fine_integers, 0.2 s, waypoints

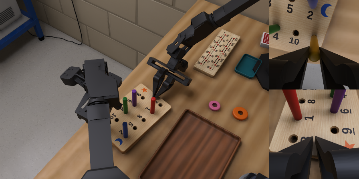R 377 -116 30, 4 72 -69, 100 -3 3, 3. L 439 64 92, -1 1 -100, -6 100 1, 13. Camera 132 341 771, 34 -48 -81, -82 -58 -1
37662,-11572,3017,-17741,-17353,-7919,303,43947,6428,9176,897,-31348,-115,1279

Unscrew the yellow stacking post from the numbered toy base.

37671,-11565,3017,-17743,-17348,-7928,311,43899,6592,9206,7689,-30399,-177,278
